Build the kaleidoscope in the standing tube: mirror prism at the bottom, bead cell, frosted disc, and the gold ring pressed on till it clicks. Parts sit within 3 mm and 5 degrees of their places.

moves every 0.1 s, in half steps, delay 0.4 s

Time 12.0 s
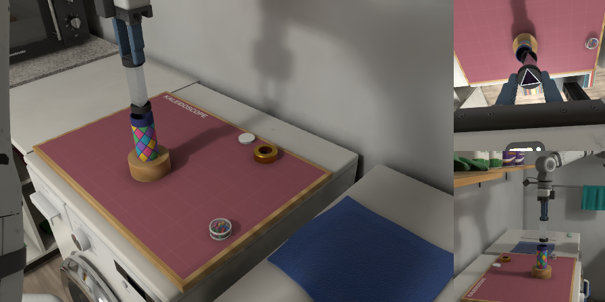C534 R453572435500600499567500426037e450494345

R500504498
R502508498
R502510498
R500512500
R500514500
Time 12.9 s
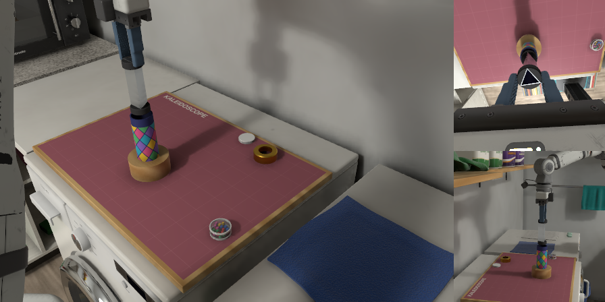C534 R452575436500600500567500426037e450495347

hold
R500502498
hold
hold
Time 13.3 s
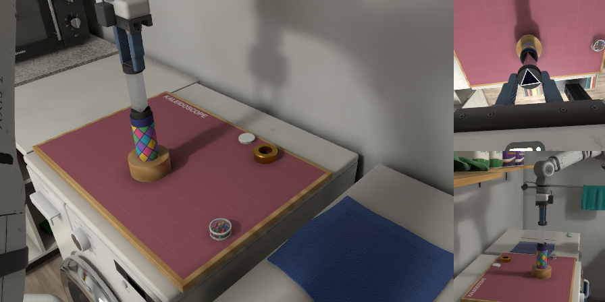C534 R452577437500600500567500426037e450496347

R500524500
R500546500
R500560500
R500556502
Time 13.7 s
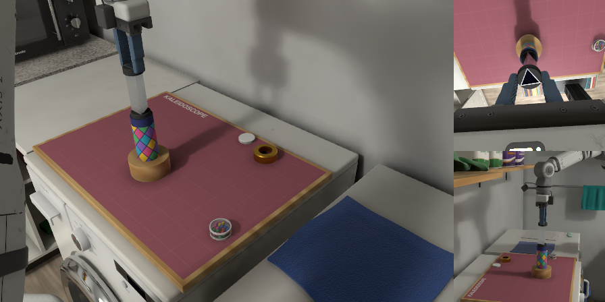C534 R452578436500600500567500426037e450495347

R498556500
R498558500
R500560498
R500556500
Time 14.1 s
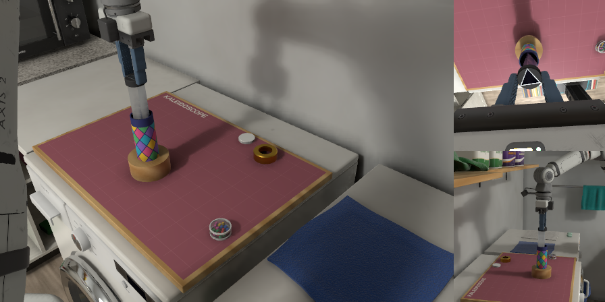C534 R452585437500600500567500426037e450497349

R500542500
R500526500500500498511
hold
hold
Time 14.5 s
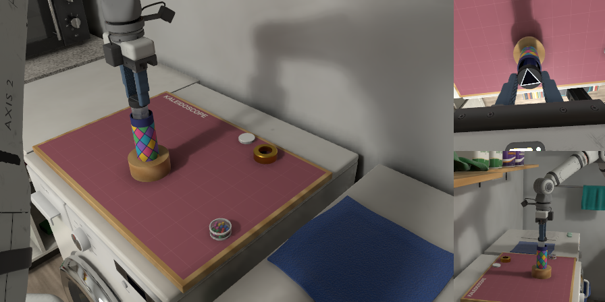C534 R452596436500600499567500426037e450500353

R500502500
hold
hold
R510492485500500500514
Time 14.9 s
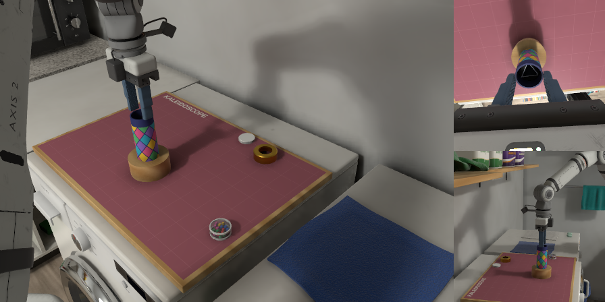C534 R452602436500600500567499426048e450502355

R526480468
R546478445
R558486428
R566502418
R569518414
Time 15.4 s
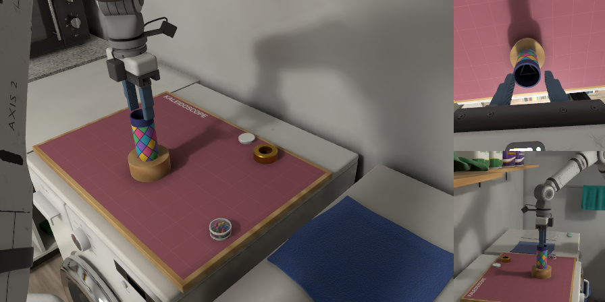C534 R453601435501600499567499426053e450501354

R569534414
R568544418
R565552422500500500500
R561560423
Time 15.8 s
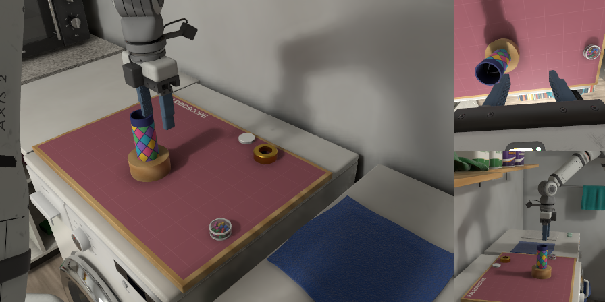C534 R465599420500600500567500426062e455493343

R559568426
R556574432
R548572443
R538564454
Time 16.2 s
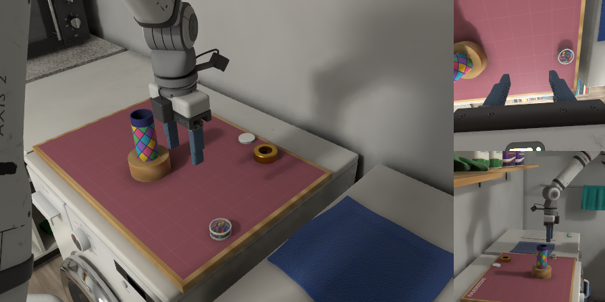C534 R479608403500600500567500426062e461489336

R526546468
R516530478
R506516491
R501508496
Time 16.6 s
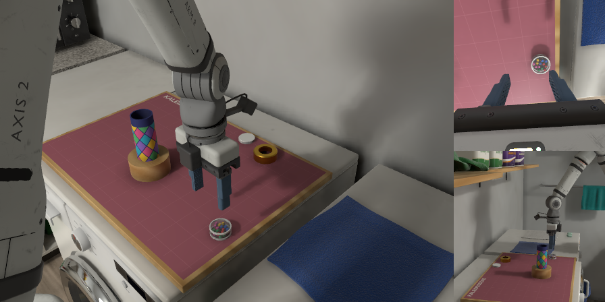C534 R488621391500600500567500426062e468491337

hold
hold
R500512500
R500524502500500500495
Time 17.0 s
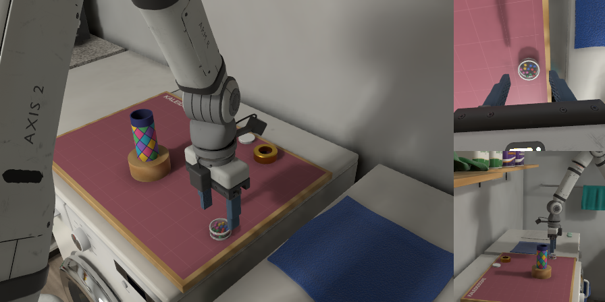C534 R492628386500600500567500426062e471493339

R500532502
R500532500500500500488
R500526500
R498520498
R500510500
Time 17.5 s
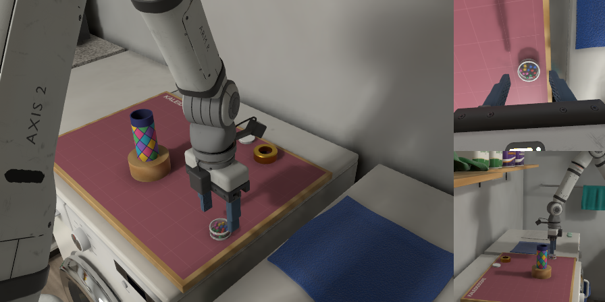C534 R492630386500600500567500426060e472494340

hold
hold
R500502500500500500487
hold
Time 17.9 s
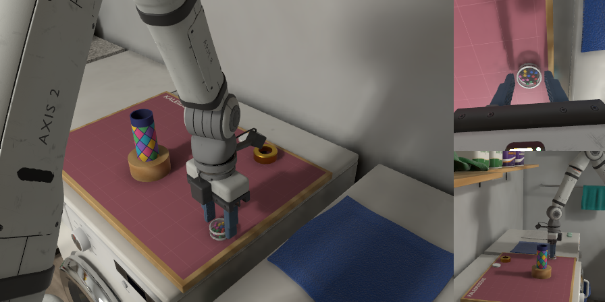C534 R492635386500600500567500425048e473497344

hold
hold
hold
R500502500500500500495
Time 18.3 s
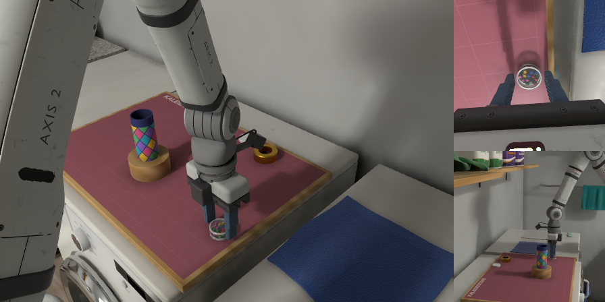C534 R492635386500600500567500425044e473497344

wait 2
R490484509
R482466521
R470444536
R464430545
R459424552
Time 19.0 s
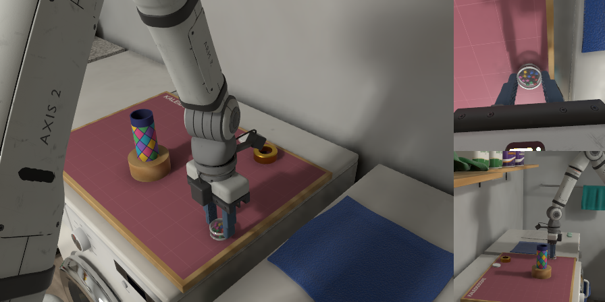C534 R492635386500600500567500425038e473497344

R457426554
R454430555
R454432557
R452438561
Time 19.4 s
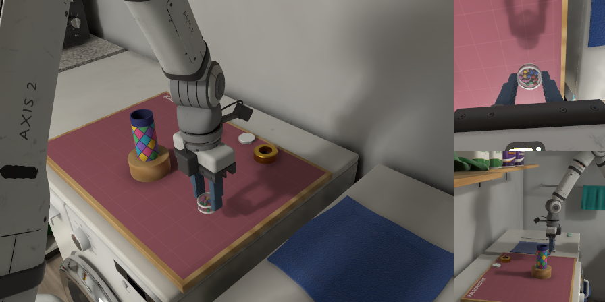C534 R486623394501600500567500426038e468493340

R449442565
R444450568
R442458570
R439470573
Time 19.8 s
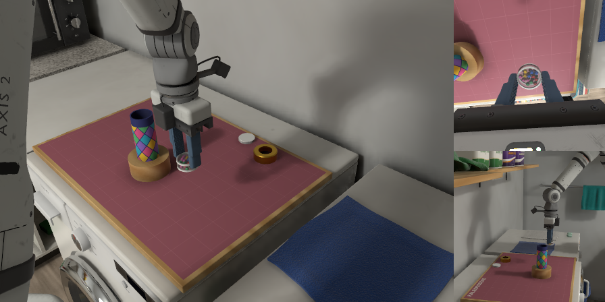C534 R477608406501600500567500426038e461490337

R439480575
R442496572
R449506565
R462512546
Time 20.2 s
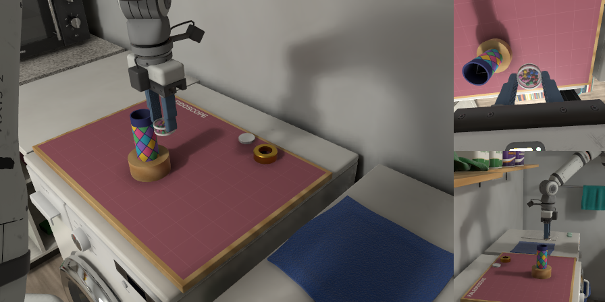C534 R465598420500600500567499426038e456491341

R477512531
R488508512
hold
hold
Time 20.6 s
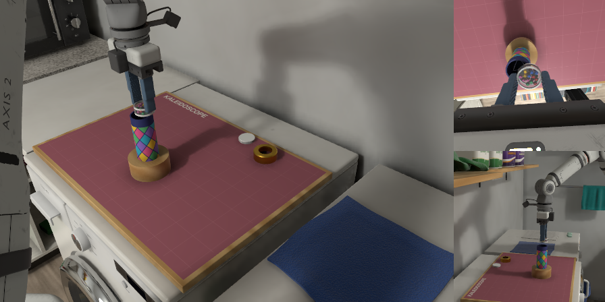C534 R454597434500600500567499426038e451498350

hold
hold
hold
R502504500
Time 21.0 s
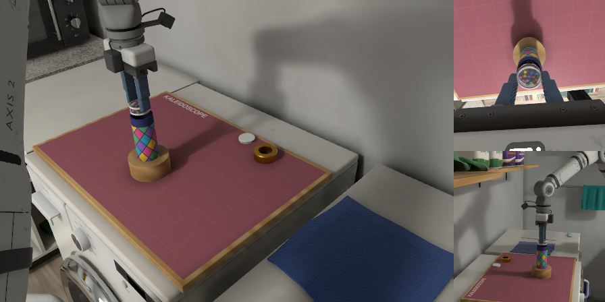C534 R452598437500600500567500426038e450500353

R502508500
R500512500
R500512500
R500512500
R500514500
R500514500
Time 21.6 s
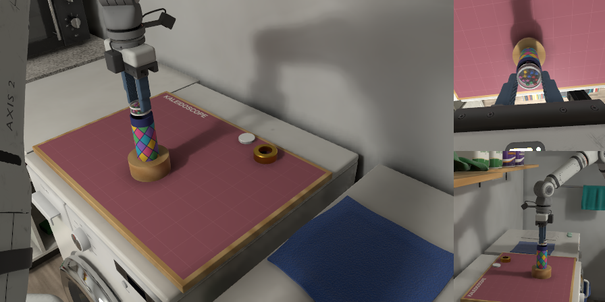C534 R452598437500600500567500426038e450500353

R500514500
R500510500500500500510
hold
hold
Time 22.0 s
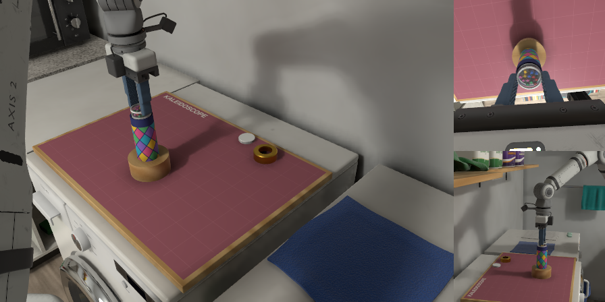C534 R452601437500600500567500426038e450501354

hold
hold
hold
hold
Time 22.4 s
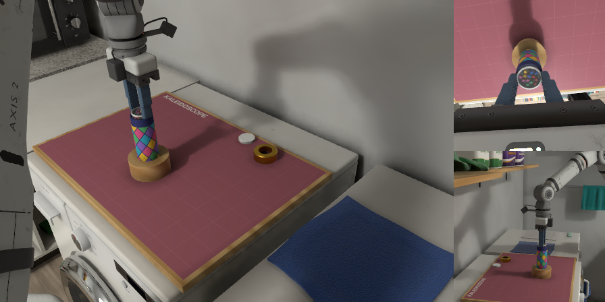C534 R452602437500600500567500426041e450502355

hold
R515490507500494500514
R534480516500490500500
R562482530500488500500
R582494542500488500500
R593512550500488500500
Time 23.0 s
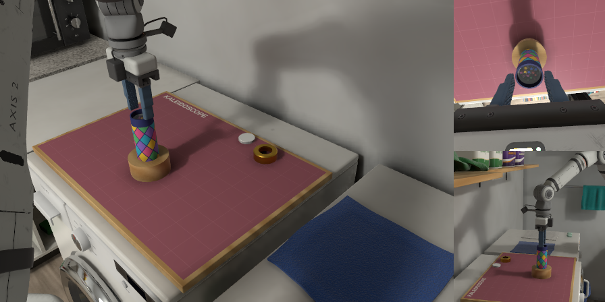C534 R452602437500600500567500426048e450502355

R596528548500488500500
R594542548500488500500
R592550545500488500500
R588558545500488500500
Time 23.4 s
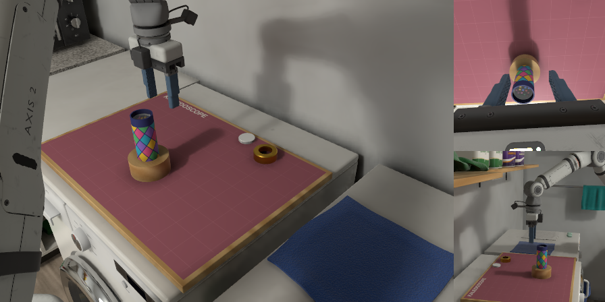C534 R466599444500600500573500432062e455505357

R584562542500488498500
R580568541500488498500
R575574539500488498500
R564574533502488500500
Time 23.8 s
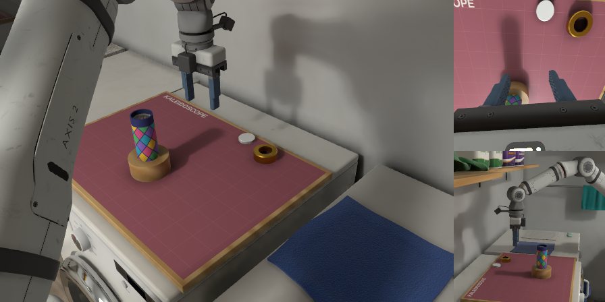C534 R485607453499600499579500439062e465517367

R551566524502488500500
R534550516502488500500
R519534509500488498500
R505518505
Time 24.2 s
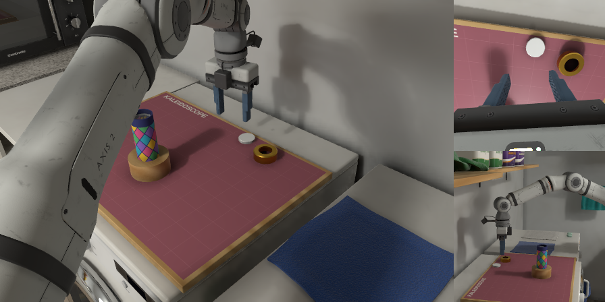C534 R501621461500600499584499446062e474536375

hold
hold
hold
R500510500
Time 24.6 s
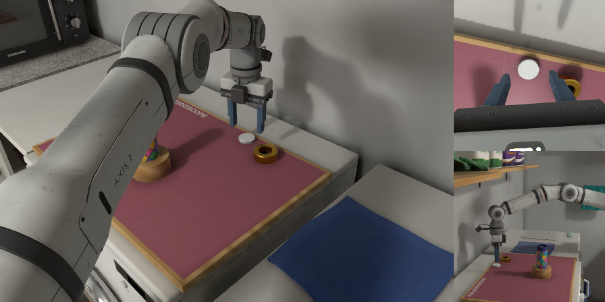C534 R507630464500600500588500453062e479549379

R500522500500500500495
R498528500
R498526502500500500488
R498522500
R500520500
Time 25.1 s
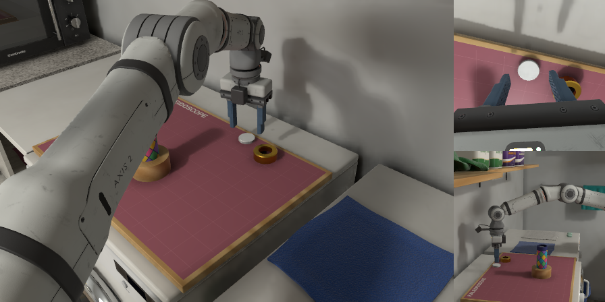C534 R507631465500600500588500453062e479550379

hold
hold
hold
R500502500500500500487
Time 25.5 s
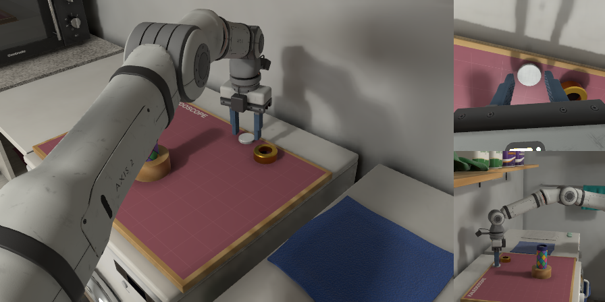C534 R507636465500600500588500453048e479553380

hold
hold
hold
hold
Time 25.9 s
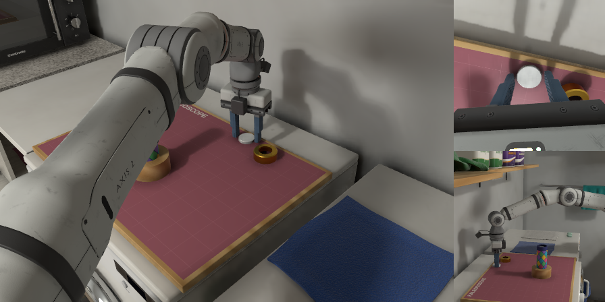C534 R507637465500600500588500453048e479554380

R500502500500500500494
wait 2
R487484492
R474466486
R459442479
R450432474
R444426471
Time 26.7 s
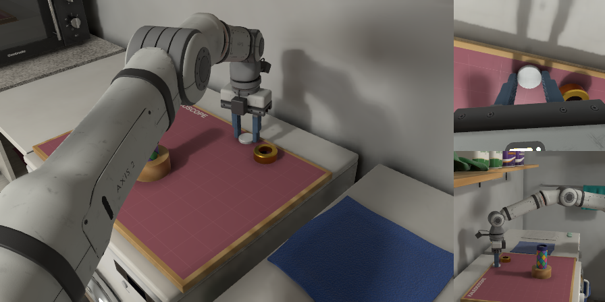C534 R507637465500600500588500453039e479554380

R440428468
R438432468
R438434468
R434436467
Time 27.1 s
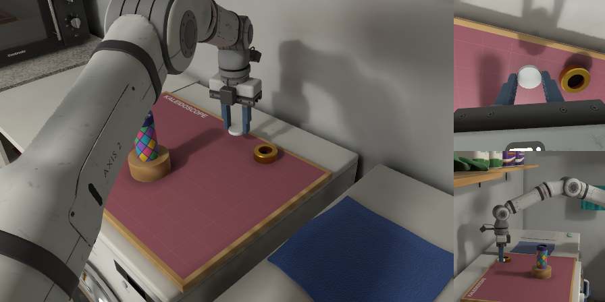C534 R500627461501600500588499453039e475539377

R431440464
R427448462
R425454461
R422464459
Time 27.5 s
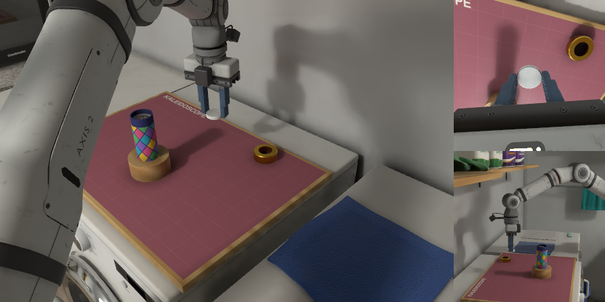C534 R487613455501600500588499453039e468522370

R418476458
R420492459
R427502462
R446510471
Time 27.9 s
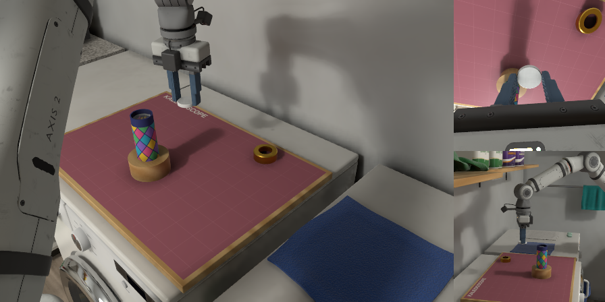C534 R473601447501600500588499453039e460510362

R466510482
R485508493
hold
R500502500
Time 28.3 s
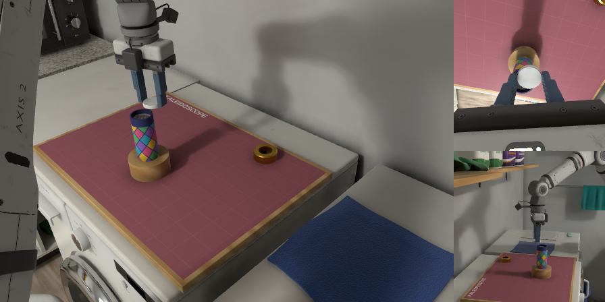C534 R456598439501600500588499453039e452502355

hold
hold
R500506500
R500510500
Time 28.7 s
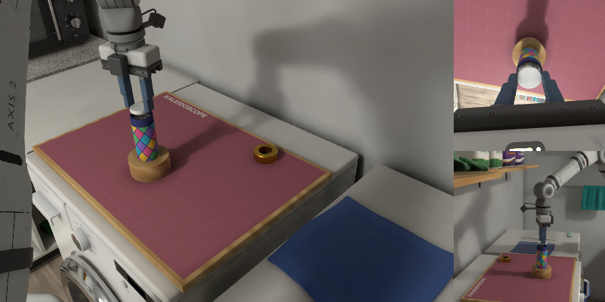C534 R452599436500600499588499453039e450501354

R500512500
R500512500
R500512500
R500510500502500500510
R500506500500500500509
R500504500500500500500
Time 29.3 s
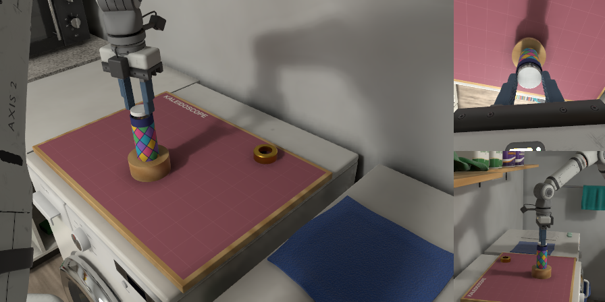C534 R452601437500600499588499453039e450501354

hold
hold
hold
hold
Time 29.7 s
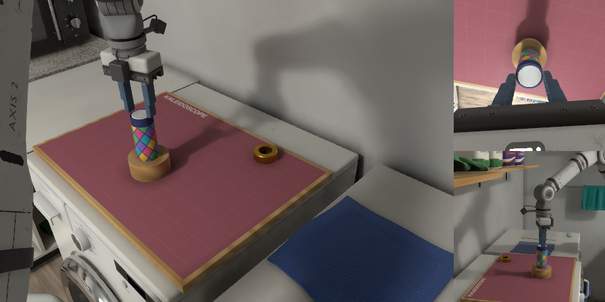C534 R452602437500600500588500453049e450501354

hold
R518492501500500500528
R542482505
R571478510
R593486513
R607502515
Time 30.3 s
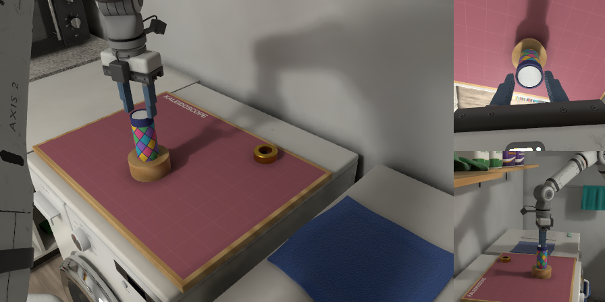C534 R452602437500600500588500453048e450502355

R613516514
R611530516
R609542516
R603554515
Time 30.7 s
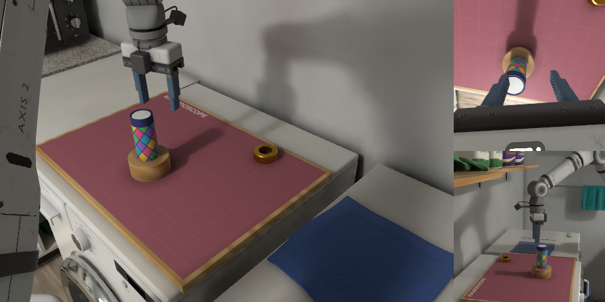C534 R465598438500600500588500453071e456502355

R601562514
R595568513
R589572513
R575570510
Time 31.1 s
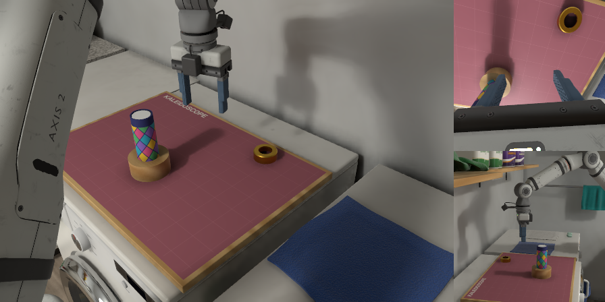C534 R487603441500600500588500453076e467509359

R562564508
R540548504
R524532502
R510514502
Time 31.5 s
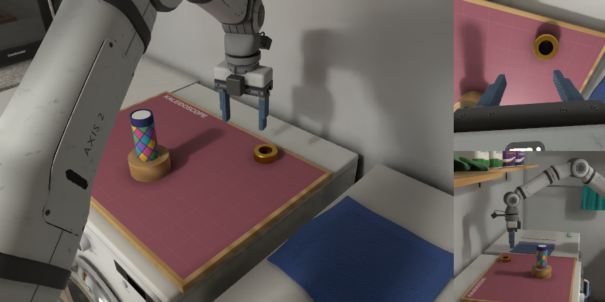C534 R507617444500600500588500453076e478520365

R502506500
hold
hold
hold
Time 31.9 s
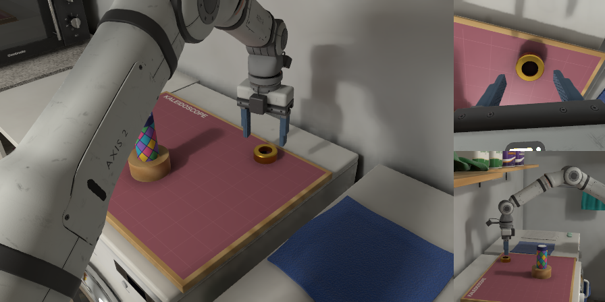C534 R517627445500600500588500453076e484529369

hold
R500516500
R498532500500500500495
R498544500
R500542502500500500488
R500532500
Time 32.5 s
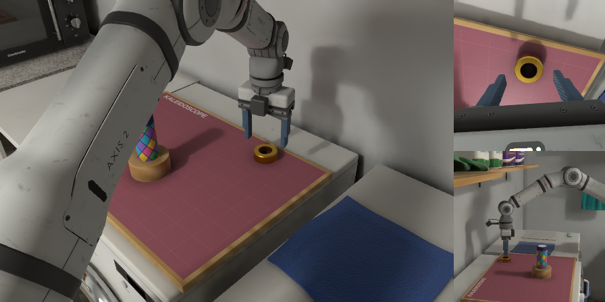C534 R517627445500600500588500453076e484529369

R500522500
hold
hold
hold
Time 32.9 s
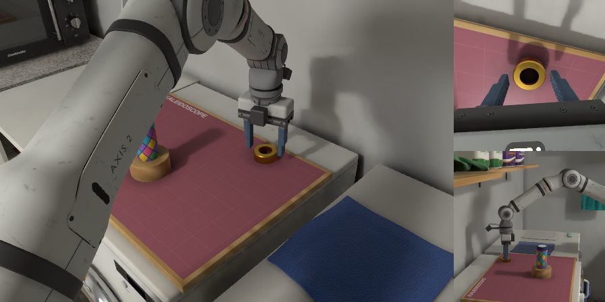C534 R517634446500600500588500453063e484533370

R500502500500500500478
hold
hold
hold
hold
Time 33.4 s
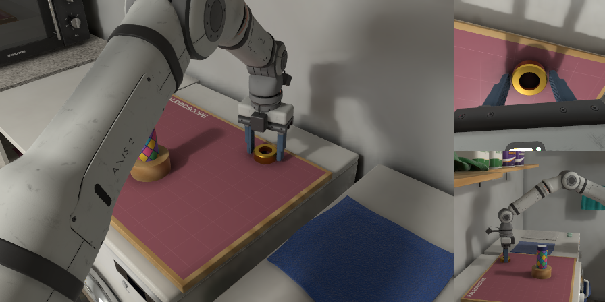C534 R517637446500600500588500453063e485534371

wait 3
R486484498
R472464495
R453442492
R441430490
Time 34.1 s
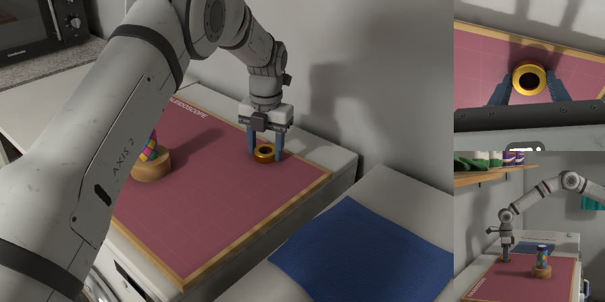C534 R517637446500600500588500453054e485534371

R433424489
R431424489
R427428490
R425432490
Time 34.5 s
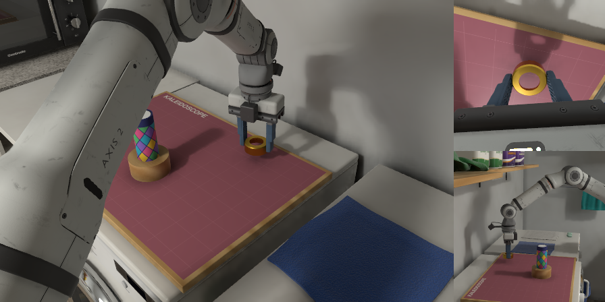C534 R510629445501600500588500453054e481528369

R419436489
R417440486
R413448488
R409458487
